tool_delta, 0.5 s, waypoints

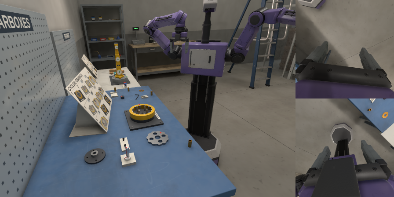R 211 177 1186, 0 100 0, -89 0 46, 94. L 847 242 819, 0 100 0, 89 0 -46, 94. Base. Camera 514, -1 41 91, 100 3 0

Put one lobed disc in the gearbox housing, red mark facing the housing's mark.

R505499501500499500500 L496500502500501500500 B584500500
